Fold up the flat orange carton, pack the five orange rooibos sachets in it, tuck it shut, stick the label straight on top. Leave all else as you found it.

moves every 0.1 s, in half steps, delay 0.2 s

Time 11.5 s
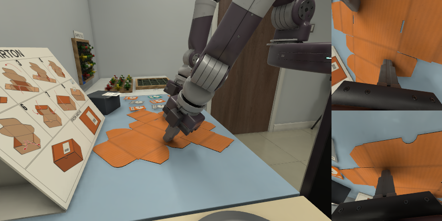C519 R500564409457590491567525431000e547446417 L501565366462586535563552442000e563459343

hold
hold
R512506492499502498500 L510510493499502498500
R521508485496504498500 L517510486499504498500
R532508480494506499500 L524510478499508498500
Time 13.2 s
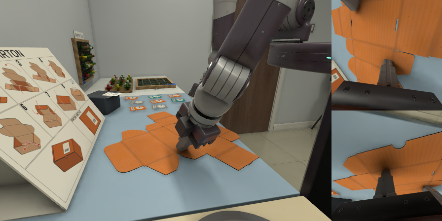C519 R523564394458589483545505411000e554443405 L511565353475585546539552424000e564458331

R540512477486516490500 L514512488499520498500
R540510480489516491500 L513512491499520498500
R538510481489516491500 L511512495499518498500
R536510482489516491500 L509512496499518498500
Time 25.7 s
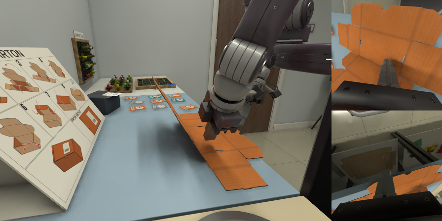C519 R562564391465590473521480404000e564447392 L529560358493588547515547413000e568449334

hold
hold
R497508492497502499500 L496514501500504500500
R495518486497506499500 L494526502500506500500
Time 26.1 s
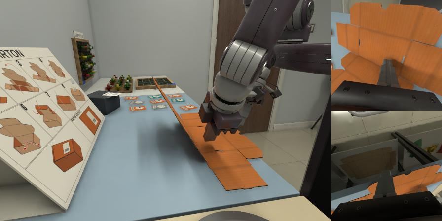C519 R562564391465590473521480404000e564447392 L530560358492588546515547413000e569449334

R493522486499506498500 L496524501500506500500
R492522488499502498500 L500516500
R490520490 L502514499
R487516492 L503518501
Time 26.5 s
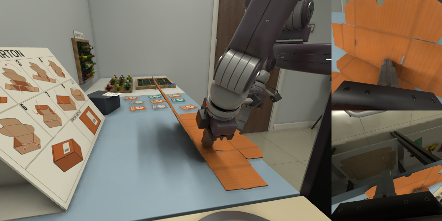C519 R560568388465590473518479404000e564451390 L528564358494588547512547413000e566453334

R485490496500502500500 L503518501
R486464500
R477450499503500498500
R471448496507500495500
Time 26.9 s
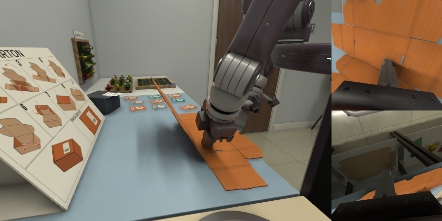C519 R558569387466590473518478404000e563448391 L528565358494588547512548413000e566454333

R461452493510502490500
R457458494514502485500
R451466495516500481500
R448476495517500479500
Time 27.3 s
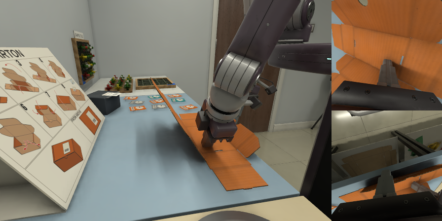C519 R552559387470593479516483403000e565434396 L528565358494588547512548413000e566454333

R447486493519500475500
R450494491521500471500
R458504492520500469500
R468510496518500470500
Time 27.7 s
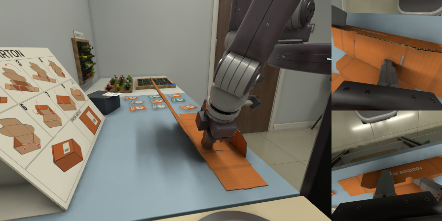C519 R541555386487599492514494401000e562431398 L528565358494588547512548413000e566454333

R482508498512500482500
R497500499
R526490506493498505500
R551482511487492509500
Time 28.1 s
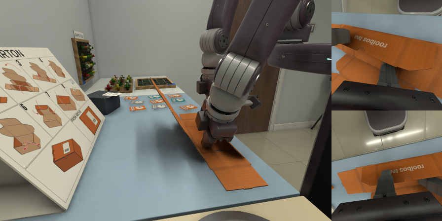C519 R536556385504600503514502401000e558435397 L528565358494588547512548413000e566454333

R557488516482484505500
R551500521481476501500
R541512530478470500500
R530520540475464503500
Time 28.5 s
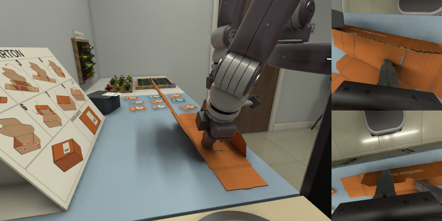C519 R545554387501600495520495402000e562430400 L528565358494588547512548413000e566454333

R519526548472460505500
R506530554470456506500
R495530549473458507500
R494518531486474505500e489526537
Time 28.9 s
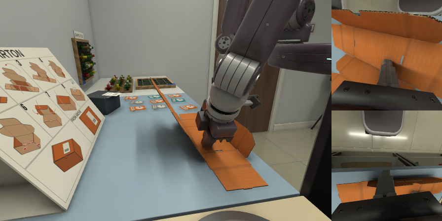C519 R551558397502597474548477415000e574439420 L528565358494588547512548413000e566454333

R498506508e488504508
Re496498498
hold
R493500500500500500500
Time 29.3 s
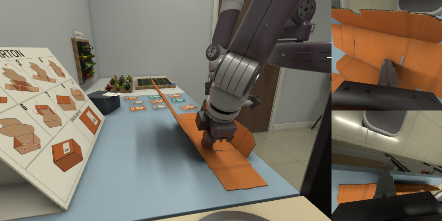C519 R550562402504594466561470426000e572443425 L528565358494588547512548413000e566454333

R473500499500496500500
R453500496499492503500
R447502493499490503500
R449506489499488503500
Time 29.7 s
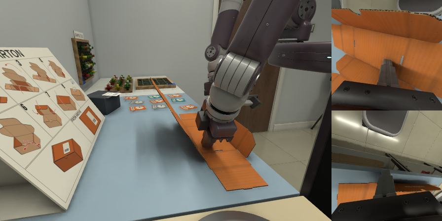C519 R547561402505594466563470428000e569443425 L528565358494588547512547413000e566454333

R457506476501486504500
R463500465500482507500
R476496455498480508500
R487496450500478510500
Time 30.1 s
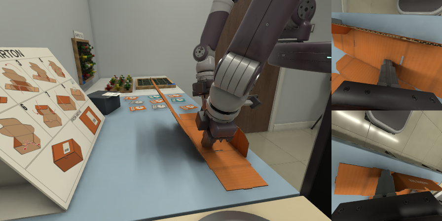C519 R536562398505594466570472434000e564446422 L528565358494588547512547413000e566454333

R499500450499476513500
R511502456500474517500
R520500469502476520500
R524500481503480518500
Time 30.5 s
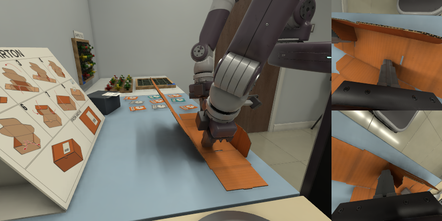C519 R534562388504594467583479448000e566447416 L528565358494588547512548413000e566454333

R513500491501488509500
R503500498
R500500500500500500500
R491500504499502498500
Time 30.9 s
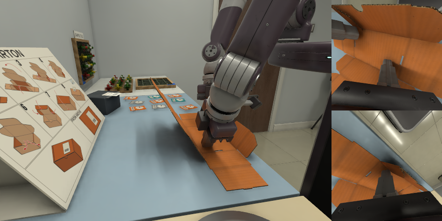C519 R538562385498595468590488459000e571446414 L528565358494588547512548413000e566454333

R463498521492510491500
R441498541484518487500
R443496559479518490500
R452494567474516498500
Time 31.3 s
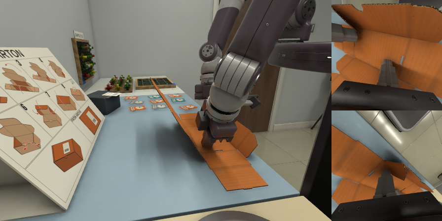C519 R533562388500593464588483455000e566449419 L528565358494588547512548413000e566454333

R453494559475512503500
R445494548477510506500
R431494533478510510500
R419494517479508515500
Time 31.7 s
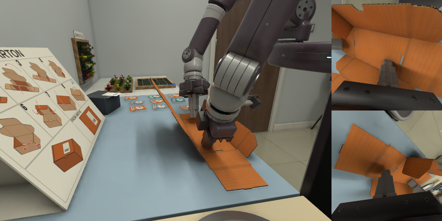C519 R522561401497585448582472450000e562455432 L528565358494588547512547413000e566454333

R422498493482506520500
R436502474486502522500
R462504456489500522500
R491506452495498521500
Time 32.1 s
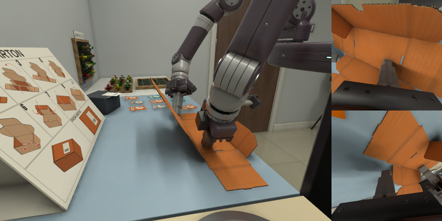C519 R506560403485576436583474450000e558464436 L528565358494588547512547413000e566454333

R527504472505496514500
R550502495512496506500
R559502505514494503500
R557502502516492501500
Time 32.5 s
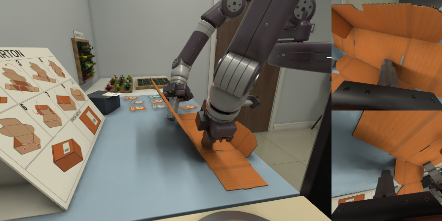C519 R507561397478573435586484452000e563463432 L528565358494588547512548413000e566454333

R555506488521490502500
R548508474527486503500
R540508463529484504500
R530506455529480507500
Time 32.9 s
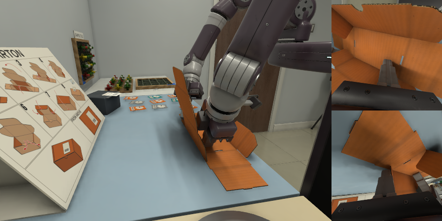C519 R518561397479581445589493456000e569456428 L528565358494588547512547413000e566454333

R515500451526478509500
R501498448522478511500
R486500459517480515500
R479500473512482514500
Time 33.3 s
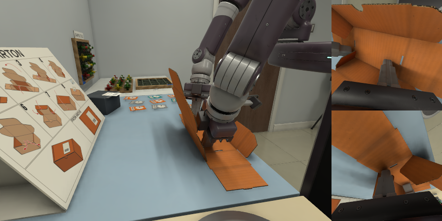C519 R523562388481589458595505468000e571453421 L528565358494588547512548413000e566454333

R485498486506490508500
hold
hold
R508500502502496499500
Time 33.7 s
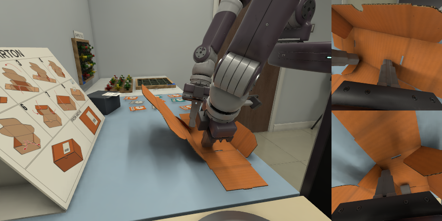C519 R520562382478591464597516480000e570453415 L528565358494588547512548413000e566454333

R538498505510484490500
R556488507519474485500
R544470504521472485500
R524454503521476488500
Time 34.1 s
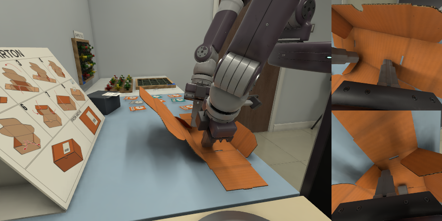C519 R525561383484593467599512489000e569448413 L528565358494588547512548413000e566454333

R509444506519478489500
R500442517520480491500
R494450541521484492500
R491464550520490494500
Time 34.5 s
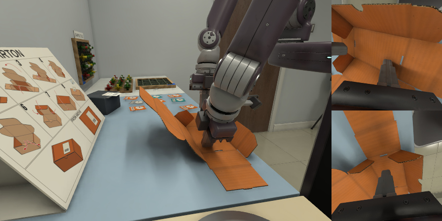C519 R529550384497598479600505508000e567435410 L528565358494588547512548413000e566454333

R494482533
R498496511
hold
hold
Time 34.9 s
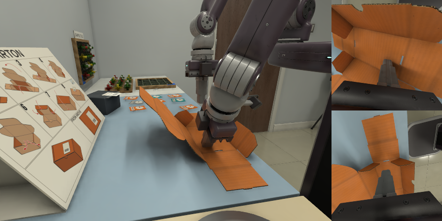C519 R528544391501599489599501514000e567431412 L528565358494588547512548413000e566454333

hold
R489506498502500496540
R478510496503498493540
R472512495504498492540
R472512495505500494540
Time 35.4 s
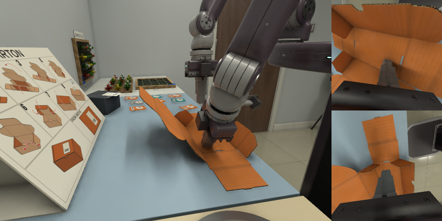C519 R527545391503599490599498514028e564434411 L528565358494588547512548413000e566454333

R474514494505500494540
R475514495503500493514
R483516497502500492500
R497518499502500492500
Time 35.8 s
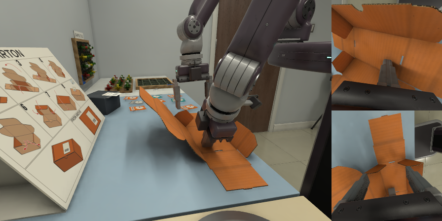C519 R521548390508599494599493515093e560438409 L528565358494588547512548413000e566454333

R513512501501500497500
R521500502499500506500
R528496505498500508500
R529498504500500507500
